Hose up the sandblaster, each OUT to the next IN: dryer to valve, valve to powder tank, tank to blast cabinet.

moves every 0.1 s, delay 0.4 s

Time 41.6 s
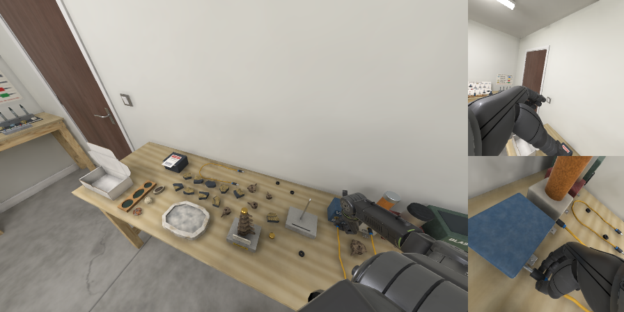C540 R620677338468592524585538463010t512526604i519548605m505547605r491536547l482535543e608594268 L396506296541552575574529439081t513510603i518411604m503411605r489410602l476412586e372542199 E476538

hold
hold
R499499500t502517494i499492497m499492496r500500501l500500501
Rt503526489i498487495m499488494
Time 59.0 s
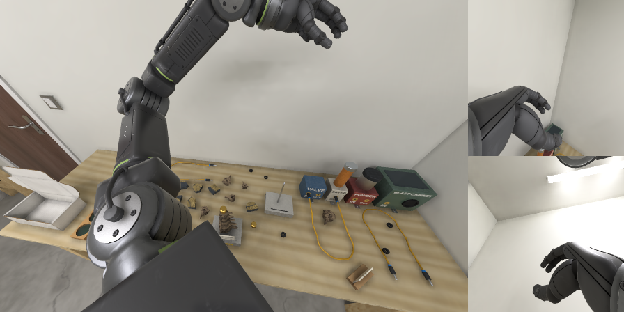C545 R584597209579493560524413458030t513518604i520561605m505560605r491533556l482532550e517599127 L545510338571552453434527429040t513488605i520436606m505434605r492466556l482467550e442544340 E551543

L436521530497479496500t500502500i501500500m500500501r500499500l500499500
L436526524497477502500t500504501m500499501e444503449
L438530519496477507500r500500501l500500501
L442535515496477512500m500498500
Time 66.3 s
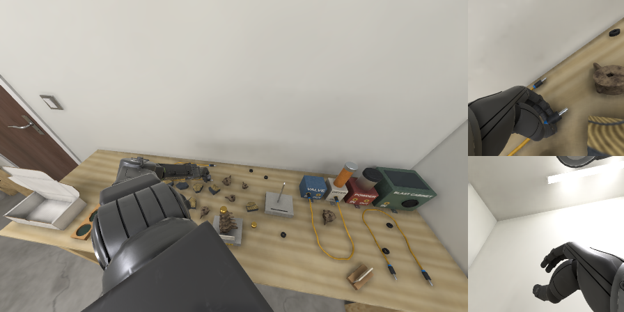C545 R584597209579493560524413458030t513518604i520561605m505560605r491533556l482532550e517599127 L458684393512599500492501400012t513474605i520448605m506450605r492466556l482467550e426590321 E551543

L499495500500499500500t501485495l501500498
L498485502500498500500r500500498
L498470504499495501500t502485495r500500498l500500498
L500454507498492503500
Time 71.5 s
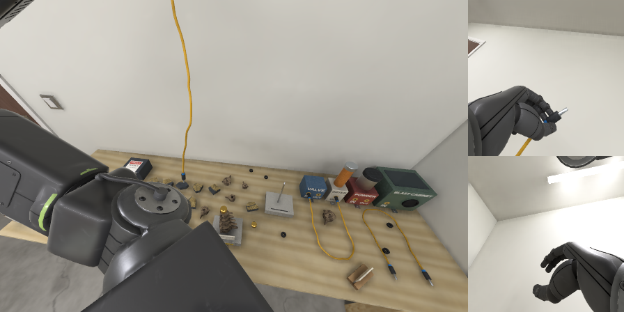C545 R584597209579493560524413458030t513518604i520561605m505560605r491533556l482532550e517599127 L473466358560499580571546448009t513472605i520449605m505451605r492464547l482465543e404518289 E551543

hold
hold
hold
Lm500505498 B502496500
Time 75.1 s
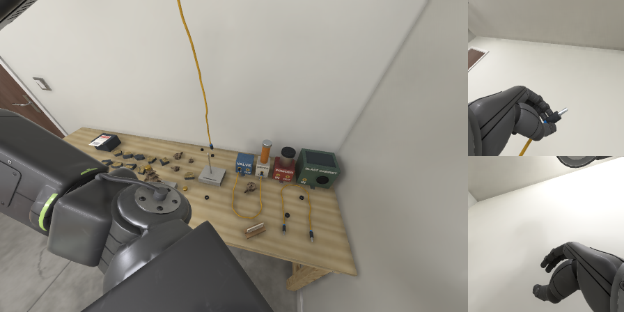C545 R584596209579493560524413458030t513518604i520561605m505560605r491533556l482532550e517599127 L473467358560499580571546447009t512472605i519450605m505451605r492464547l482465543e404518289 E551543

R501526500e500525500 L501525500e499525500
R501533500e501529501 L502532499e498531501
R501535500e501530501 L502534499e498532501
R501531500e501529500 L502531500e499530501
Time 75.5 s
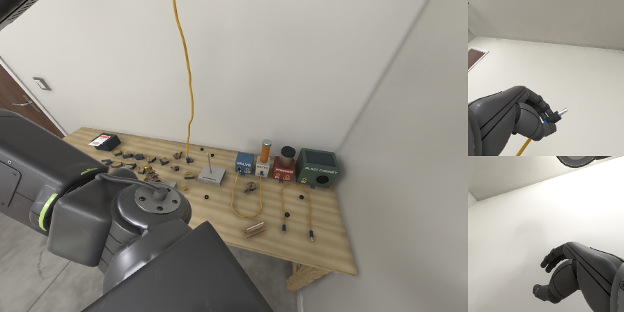C545 R584597209579493560524413457030t513518604i520561605m505560605r491533556l482532550e517598127 L473467358560499580571546448009t512472605i519450605m505451605r492464547l482465543e404518289 E551543

R501529500e500528500 L501529500e500529500
R501528499e500528500 L501527500e500528500
R501528499e500528500 L501528499e500528500
R501528499e500528500 L501527499e500528500
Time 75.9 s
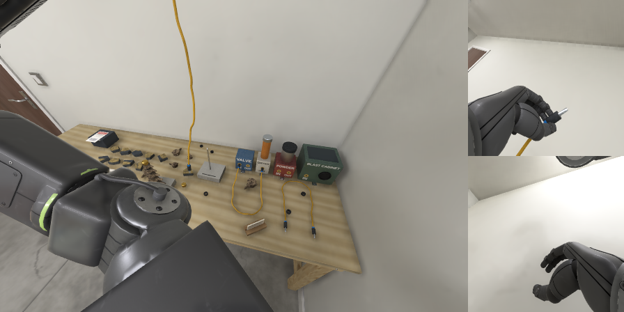C545 R584598209579493560524413458030t513518604i520561605m505560605r491533556l482532550e517599127 L473468358560499580571546448009t512472605i519450605m505451605r492464547l482465543e404518290 E551543

R501527500e500528500 L501527499e500528500
R500528500e500528500 L501527500e500528500
R500528500e500528500 L501528500e500528500
R500528500e500528500 L501527500e500528500
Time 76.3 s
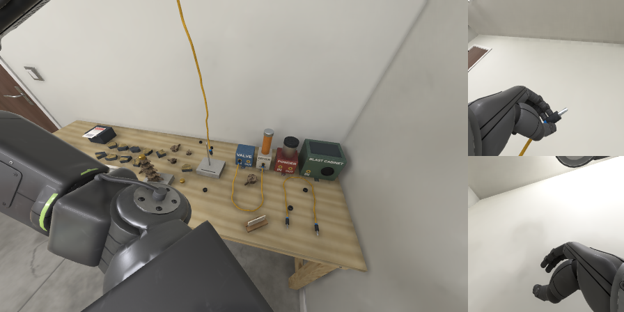C545 R584598209579493560524413458030t513518604i520561605m505560605r491533556l482532550e518599127 L473468358560499580571546448009t512472605i519450605m505451605r492464547l482465543e404518290 E551543

R501526500e500528500 L501526500e501527500
R501522500e499527499 L501521499e502524499
R501515499e499520499 L501515499e502517498
hold
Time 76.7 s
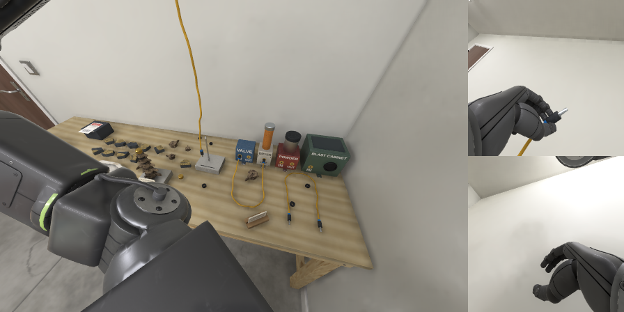C545 R584598209579493560524413457030t513518604i520561605m505560605r491533556l482532550e518599127 L473468358560499580571546448009t512472605i519450605m505451605r492464547l482465543e403518290 E551543

hold
hold
R501501500
L501500500
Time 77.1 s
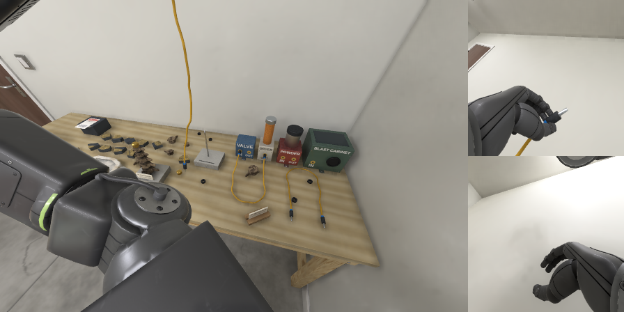C545 R584596209579493560524413457030t513518604i520561605m505560605r491533556l482532550e517599127 L473467358560499580571546447009t512472605i519450605m505451605r492464547l482465543e404518290 E551543

hold
hold
hold
hold
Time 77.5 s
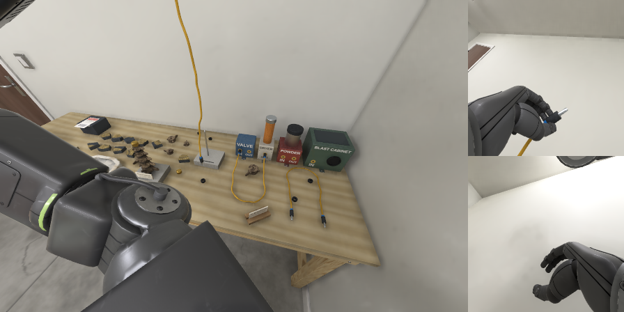C545 R584596209579493560524413457030t513518604i520561605m505560605r491533556l482532550e517599127 L473466358560499580571546448009t512472605i519450605m505451605r492464547l482465543e404518289 E551543

hold
hold
hold
hold
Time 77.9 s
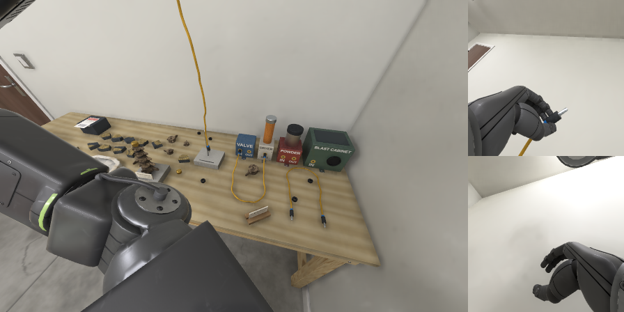C545 R584596209579493560524413458030t513518604i520561605m505560605r491533556l482532550e517599127 L473466358560499580571546448009t512472605i519450605m505451605r492464547l482465543e404518289 E551543

hold
hold
hold
hold
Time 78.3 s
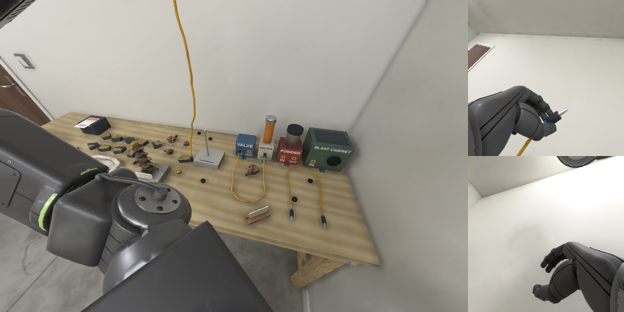C545 R584596209579493560524413458030t513518604i520561605m505560605r491533556l482532550e517599127 L473466358560499580571546448009t512472605i519450605m505451605r492464547l482465543e404518289 E551543

hold
hold
hold
hold
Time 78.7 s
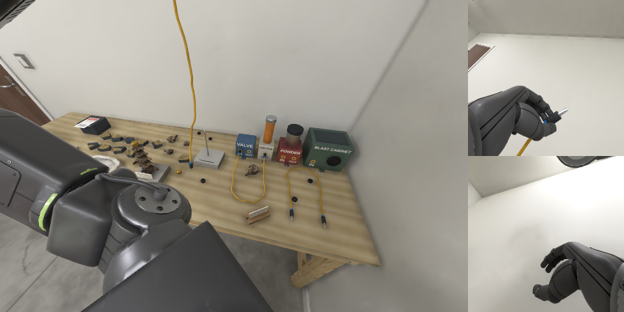C545 R584596209579493560524413458030t513518604i520561605m505560605r491533556l482532550e517599127 L473466358560499580571546448009t512472605i519450605m505451605r492464547l482465543e404518289 E551543

hold
hold
hold
hold
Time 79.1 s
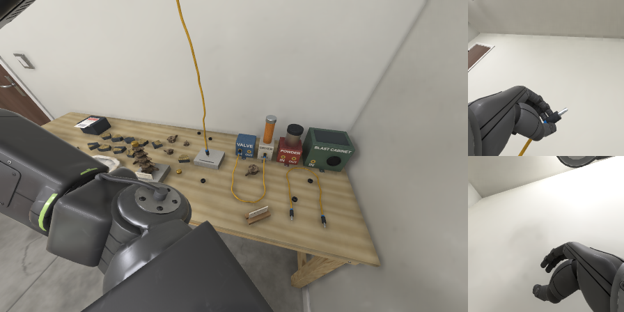C545 R584596209579493560524413458030t513518604i520561605m505560605r491533556l482532550e517599127 L473466358560499580571546448009t512472605i519450605m505451605r492464547l482465543e404518289 E551543

hold
hold
hold
hold
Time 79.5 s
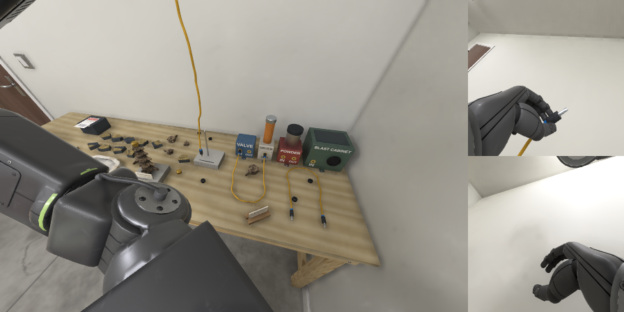C545 R584596209579493560524413458030t513518604i520561605m505560605r491533556l482532550e517599127 L473466358560499580571546448009t512472605i519450605m505451605r492464547l482465543e404518289 E551543

hold
hold
hold
hold
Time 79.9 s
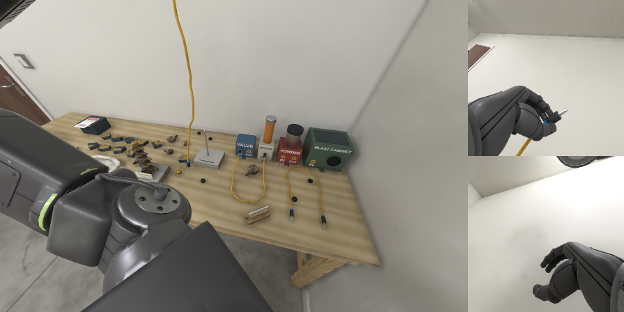C545 R584596209579493560524413458030t513518604i520561605m505560605r491533556l482532550e517599127 L473466358560499580571546448009t512472605i519450605m505451605r492464547l482465543e404518289 E551543

hold
hold
hold
hold
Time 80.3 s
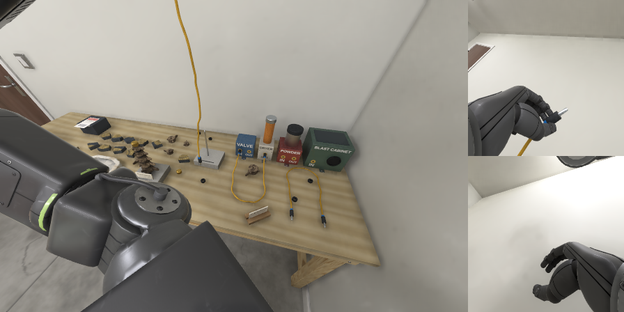C545 R584596209579493560524413458030t513518604i520561605m505560605r491533556l482532550e517599127 L473466358560499580571546448009t512472605i519450605m505451605r492464547l482465543e404518289 E551543

hold
hold
hold
hold
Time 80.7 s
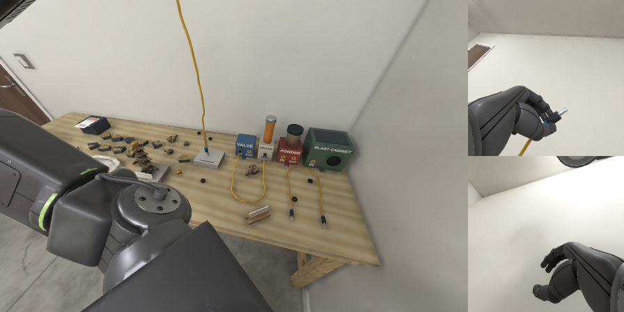C545 R584596209579493560524413458030t513518604i520561605m505560605r491533556l482532550e517599127 L473466358560499580571546448009t512472605i519450605m505451605r492464547l482465543e404518289 E551543

hold
hold
hold
hold
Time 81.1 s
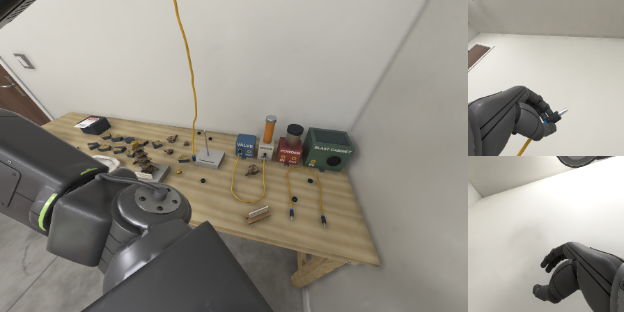C545 R584596209579493560524413458030t513518604i520561605m505560605r491533556l482532550e517599127 L473466358560499580571546448009t512472605i519450605m505451605r492464547l482465543e404518289 E551543

hold
hold
hold
hold
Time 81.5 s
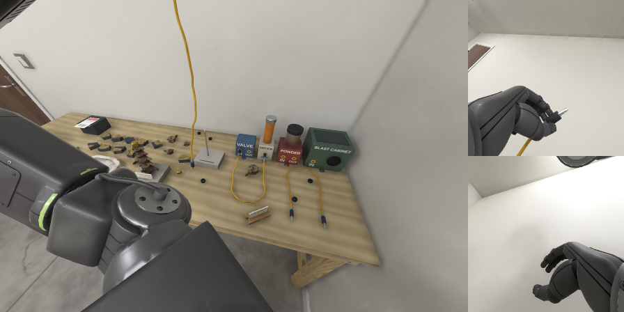C545 R584596209579493560524413458030t513518604i520561605m505560605r491533556l482532550e517599127 L473466358560499580571546448009t512472605i519450605m505451605r492464547l482465543e404518289 E551543

hold
hold
hold
hold
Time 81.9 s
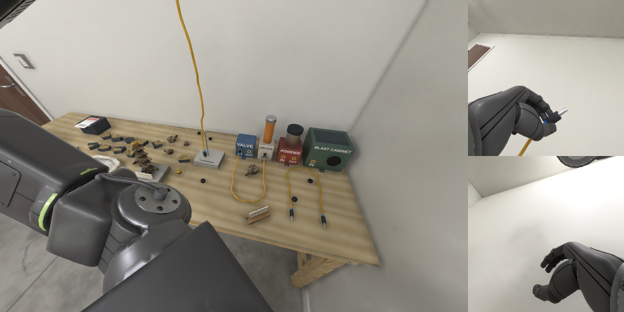C545 R584596209579493560524413458030t513518604i520561605m505560605r491533556l482532550e517599127 L473466358560499580571546448009t512472605i519450605m505451605r492464547l482465543e404518289 E551543

hold
hold
hold
hold
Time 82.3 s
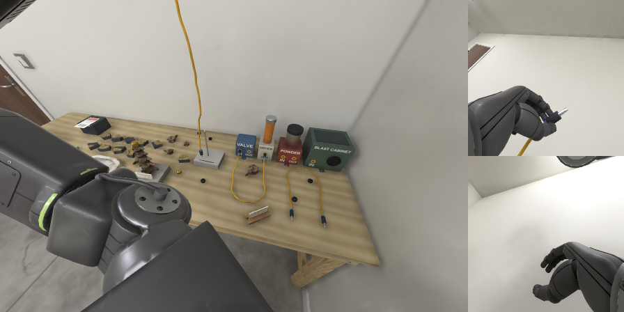C545 R584596209579493560524413458030t513518604i520561605m505560605r491533556l482532550e517599127 L473466358560499580571546448009t512472605i519450605m505451605r492464547l482465543e404518289 E551543

hold
hold
hold
hold
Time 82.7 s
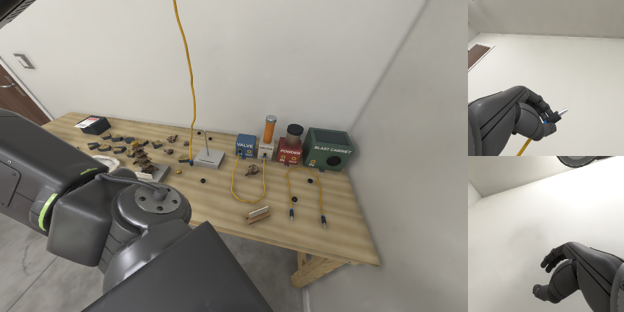C545 R584596209579493560524413458030t513518604i520561605m505560605r491533556l482532550e517599127 L473466358560499580571546448009t512472605i519450605m505451605r492464547l482465543e404518289 E551543

hold
hold
hold
hold
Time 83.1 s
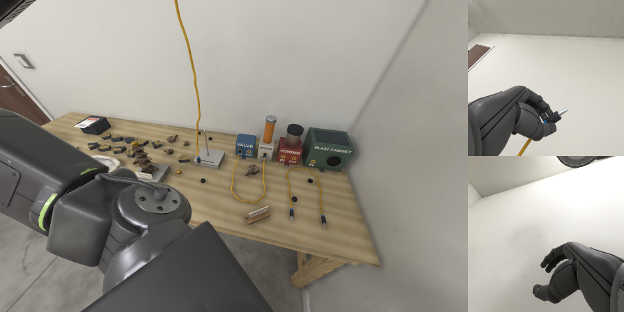C545 R584596209579493560524413458030t513518604i520561605m505560605r491533556l482532550e517599127 L473466358560499580571546448009t512472605i519450605m505451605r492464547l482465543e404518289 E551543

hold
hold
hold
hold
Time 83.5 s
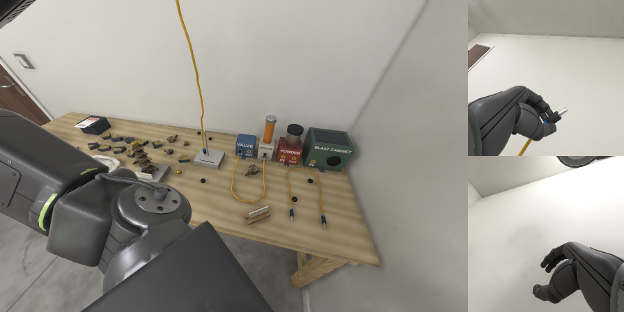C545 R584596209579493560524413458030t513518604i520561605m505560605r491533556l482532550e517599127 L473466358560499580571546448009t512472605i519450605m505451605r492464547l482465543e404518289 E551543

hold
hold
hold
hold
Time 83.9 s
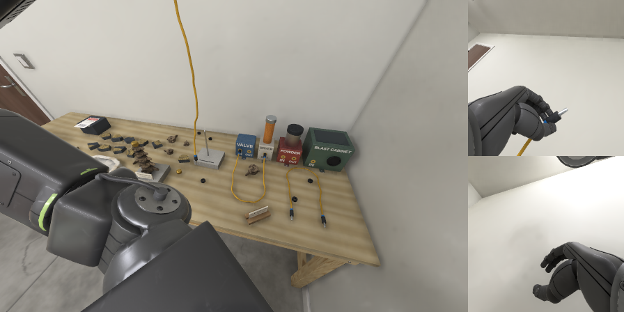C545 R584596209579493560524413458030t513518604i520561605m505560605r491533556l482532550e517599127 L473466358560499580571546448009t512472605i519450605m505451605r492464547l482465543e404518289 E551543

hold
hold
hold
hold
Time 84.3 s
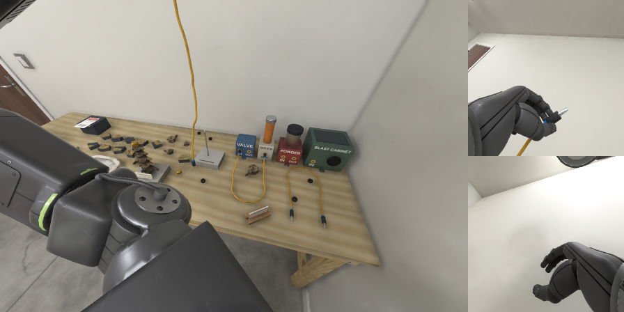C545 R584596209579493560524413458030t513518604i520561605m505560605r491533556l482532550e517599127 L473466358560499580571546448009t512472605i519450605m505451605r492464547l482465543e404518289 E551543

hold
hold
hold
hold
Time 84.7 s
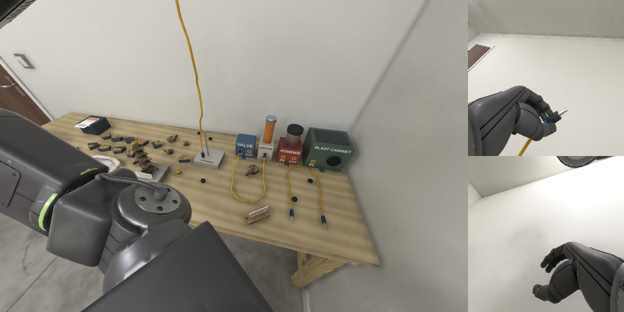C545 R584596209579493560524413458030t513518604i520561605m505560605r491533556l482532550e517599127 L473466358560499580571546448009t512472605i519450605m505451605r492464547l482465543e404518289 E551543

hold
hold
hold
hold
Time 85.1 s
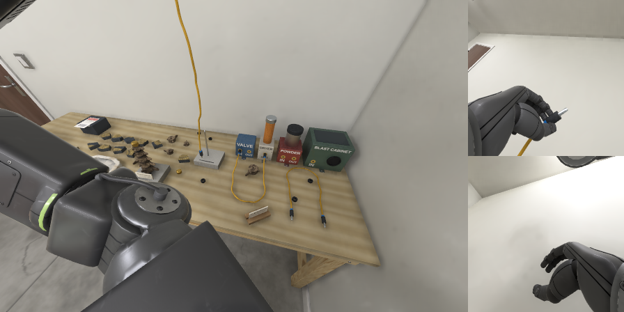C545 R584596209579493560524413458030t513518604i520561605m505560605r491533556l482532550e517599127 L473466358560499580571546448009t512472605i519450605m505451605r492464547l482465543e404518289 E551543

hold
L492506496496500499500
L483514492492501498500
L472526486487503497500
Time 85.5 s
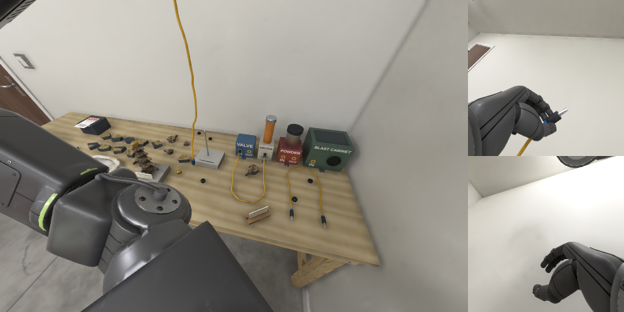C545 R584596209579493560524413458030t513518604i520561605m505560605r491533556l482532550e517599127 L473466358560499580571546448009t512472605i519450605m505451605r492464547l482465543e404518289 E551543

L467536481483505496500
L467545477480508496500e478542473
L472552474478511496500
L481556471477514497500
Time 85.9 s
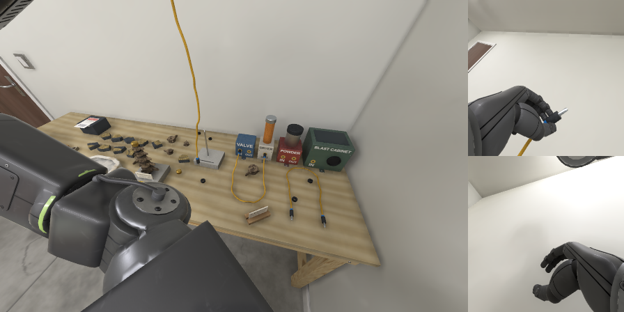C545 R584596209579493560524413458030t513518604i520561605m505560605r491533556l482532550e517599127 L470469357560502580572543445009t512472605i519450605m505451605r492464547l482465543e403520288 E551543

L491558469477517499500
L502559469478519501500
L510559469479521502500
L518558470479522503500
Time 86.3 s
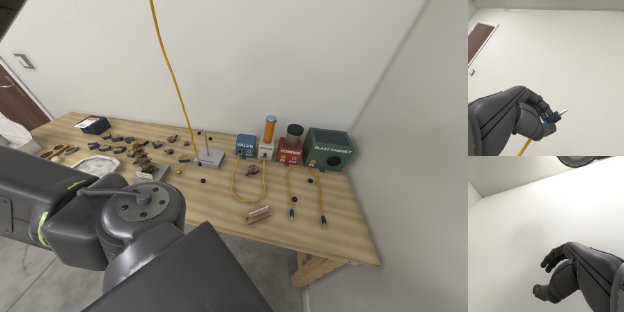C545 R584596209579493560524413458030t513518604i520561605m505560605r491533556l482532550e517599127 L460483350567514573568527432009t512472605i519450605m505451605r492464547l482465543e396532281 E551543

L523557471479523504500
L527556474478523506500
L529555476478522506500
L531554480476521507500e500506500
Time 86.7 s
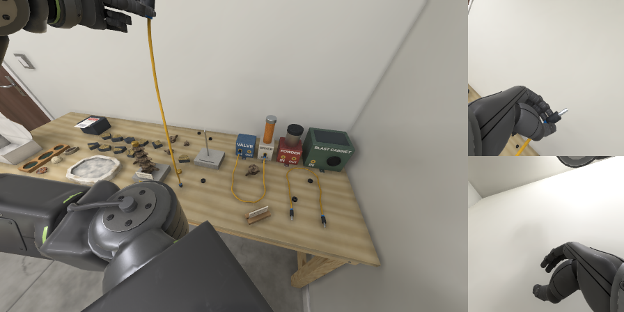C545 R584596209579493560524413458030t513518604i520561605m505560605r491533556l482532550e517599127 L460502340580529553553509415009t512472605i519450605m505451605r492464547l482465543e393548276 E551543

L531554483474520507500e500495496
L531553487472518507500
L530552490470516506500
L528551495469512506500
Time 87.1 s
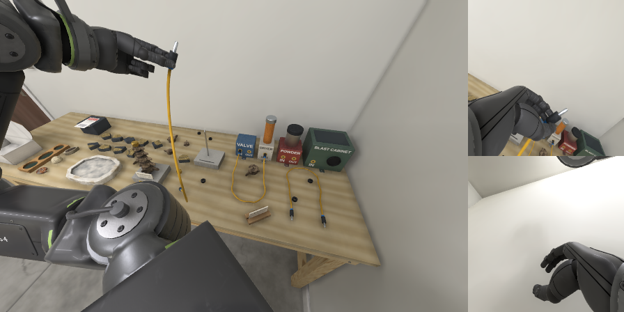C545 R584596209579493560524413458030t513518604i520561605m505560605r491533556l482532550e517599127 L468521330588542524531491405009t512472605i519450605m505451605r492464547l482465543e392557276 E551543

L527552501467508506500e503474517
L525552508467503507500e504465518
L523553515468497507500e508462524
L521554523470491508500
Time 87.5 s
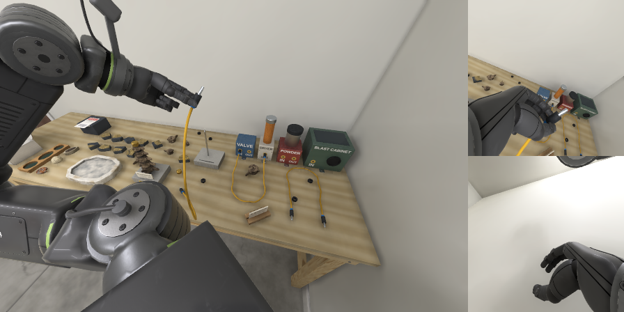C545 R584596209579493560524413457030t513518604i520561605m505560605r491533556l482532550e517599127 L477538325586550493514464408009t512472605i519450605m505450605r492464547l482465543e392555276 E551543

L519556530473487508500
L518557537477483509500
L517559541481481510500
L518560545486480511500
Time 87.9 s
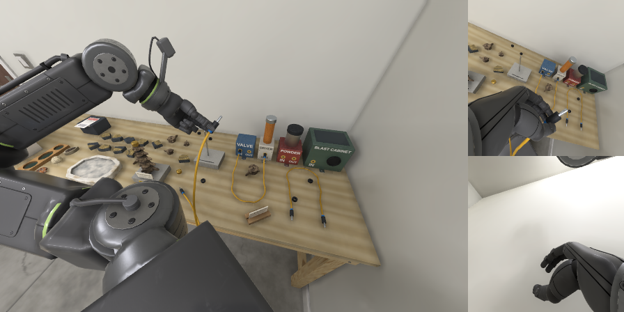C545 R584596209579493560524413457030t513518604i520561605m505560605r491533556l482532550e517599127 L485554327582550472514435425009t512472605i519450605m505450605r492464547l482465543e393546281 E551543

L519561547490480511500e528498556
L522561547493482511500e530509558
L525562547496483511500
L528562545498485511500
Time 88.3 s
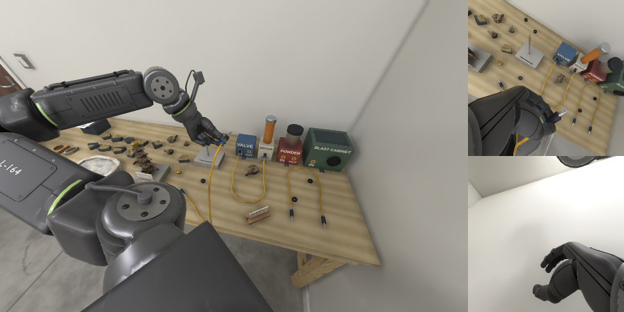C545 R584597209579493560524413458030t513518604i520561605m505560605r491533556l482532550e517599127 L491572338582550473532420448009t511472605i519450605m505450605r492464547l482465543e398538294 E551543

L531564543500486511500
L531565540501487513500
L529565537501488515500t503486496i500509497m500506497
L525564533501488518500
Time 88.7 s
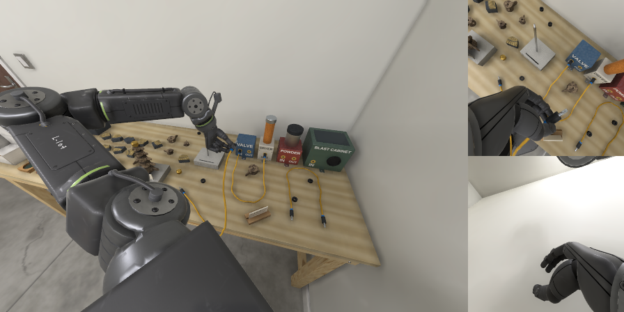C545 R584596209579493560524413458030t513518604i520561605m505560605r491533556l482532550e517599127 L497591353580558483549421463009t511472605i519450605m505450605r492464547l482465543e407539312 E551543

L521561530501489520500
L516554525501490520500e550544525
L512546522501492519500e544535518
L508535519501494515500e537525513
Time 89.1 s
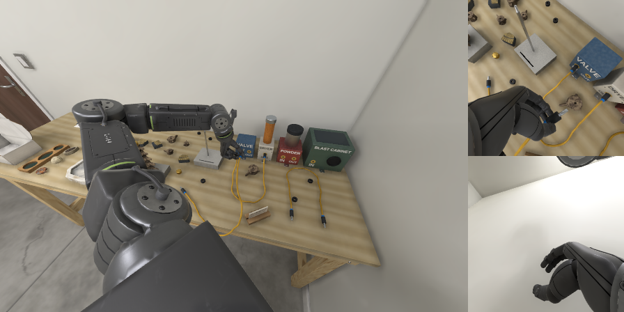C545 R584597209579493560524413458030t513518604i520561605m505560605r491533556l482532550e517599127 L506612366573568492564429471009t512472605i520450605m505450605r492464547l482465543e421550328 E551543

L506525516502496511500e529517509
L504515511e520510506
L502507506t504485495i498507497e510504503
hold
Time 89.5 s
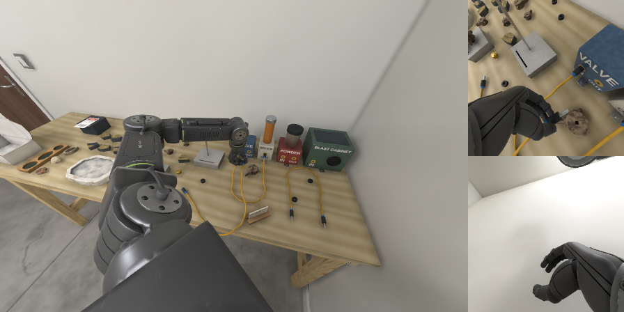C545 R584596209579493560524413458030t513518604i520561605m505560605r491533556l482532550e517599126 L510630374558582498580443479009t512473605i521451605m506451605r492464547l482465543e436565337 E551543

hold
hold
hold
hold
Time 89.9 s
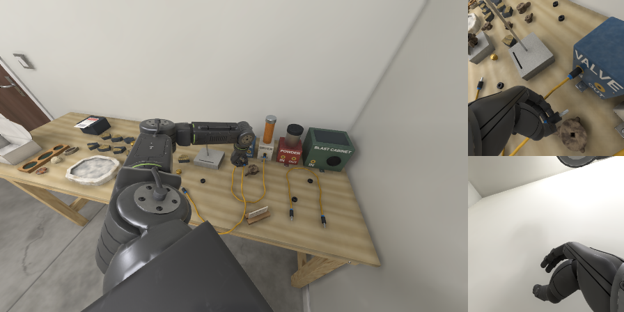C545 R584597209579493560524413458030t513518604i520561605m505560605r491533556l482532550e517599127 L511636377551586500584450480009t513473605i520451604m506451605r492464547l482465543e443569339 E551543

hold
L499498499
hold
hold
L499499499
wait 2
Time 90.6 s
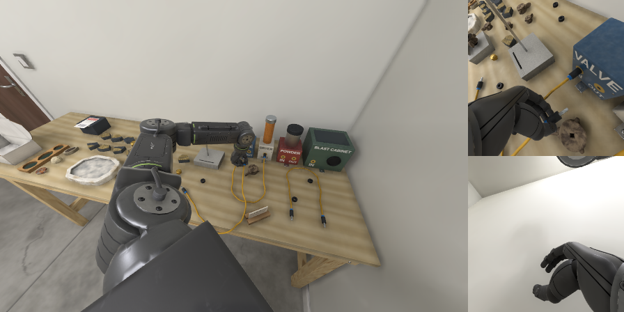C545 R584596209579493560524413458030t513518604i520561605m505560605r491533556l482532550e517599127 L511636378551586501584450480009t513472605i520450604m506451605r492464547l482465543e443569339 E551543

L502501505499499501500
L504502512
L508504520498499501500
L510506525e523504506
L510506527499498500500e526501507
L509505527499498501500e528499507
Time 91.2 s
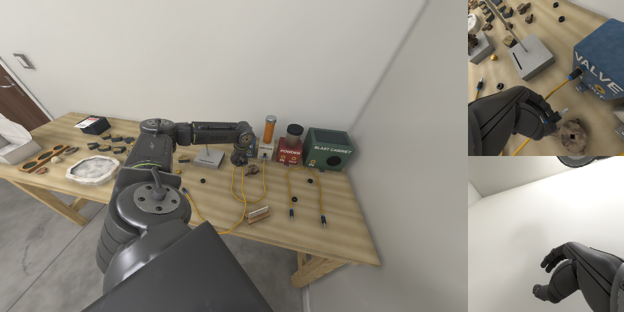C545 R584596209579493560524413458030t513518604i520561605m505560605r491533556l482532550e517599127 L511636378551586501584450480009t513472605i520450604m506451605r492464547l482465543e444569339 E551543

L507503523e525498506
L506502518e520499504
L504501513e514497503
L502500510e510497502
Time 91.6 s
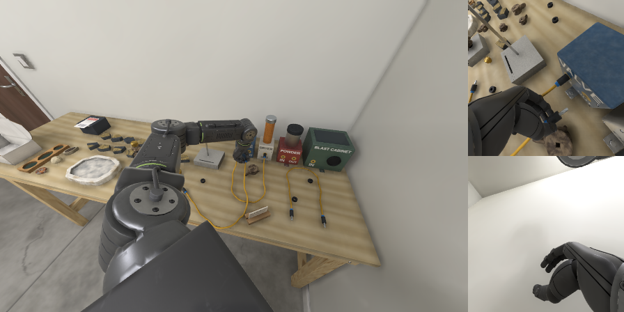C545 R584596209579493560524413458030t513518604i520561605m505560605r491533556l482532550e517599127 L514638386551586499585450483009t513472605i520450604m506451605r492464547l482465543e450571341 E551543

L501499508e508496502
L501498506e507496502
L501499505e505496501
Le504496501
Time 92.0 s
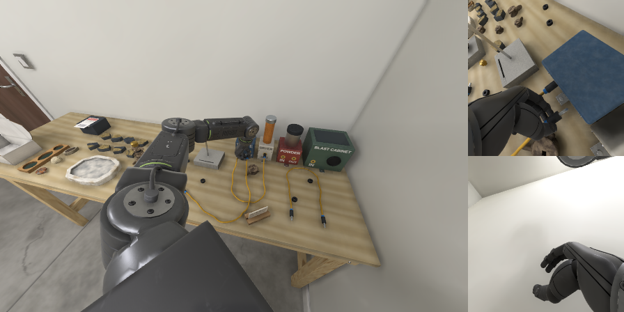C545 R584597209579493560524413458030t513518604i520561605m505560605r491533556l482532550e517599127 L515639392550587499585451484009t513472605i520450604m506451605r492464547l482465543e457570342 E551543

L501499502
hold
Lt501483494i498506498m499506497
hold
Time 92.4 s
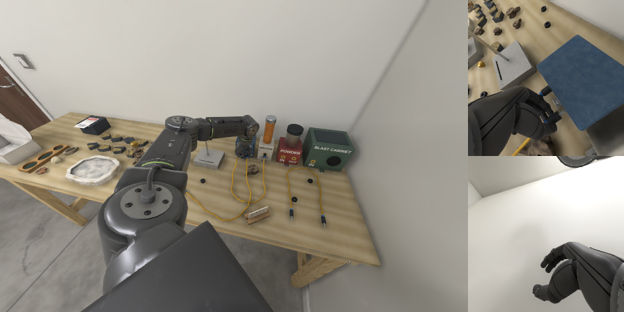C545 R584596209579493560524413458030t513518604i520561605m505560605r491533556l482532550e517599127 L516639394550587499585451484009t513472605i520450604m506451605r492464547l482465543e459569343 E551543

hold
L501499499t503474489i498512496m499511495r500500501l500500501
L502499499t506463479i497518493m499517491
L503499500t506462477i497519491m499518490e503496500
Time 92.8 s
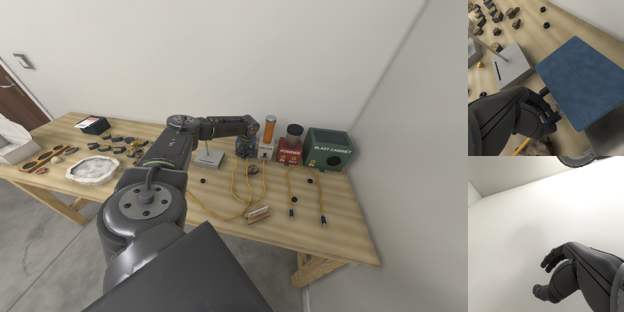C545 R584597209579493560524413458030t513518604i520561605m505560605r491533556l482532550e517599127 L516639395550587499585451484009t513472605i520450605m505451605r492464547l482465543e460568343 E551543

L504499501i499520491e506495501
L503499503501500500500r500500499l500500499
L503498504502500499500t506462477m499519489
L502499505503500499500i499521490
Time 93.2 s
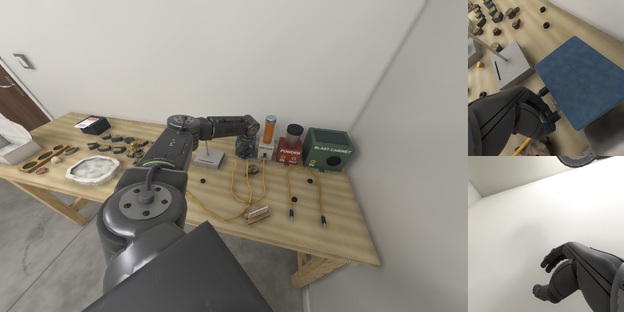C545 R584597209579493560524413458030t513518604i520561605m505560605r491533556l482532550e517599127 L517639395550587499585451484008t512471604i516449605m504451605r492464548l481465543e461569343 E551543

L502500506504500499500
L503500507504500499500
L505500508504500499500
L505500507503500499500
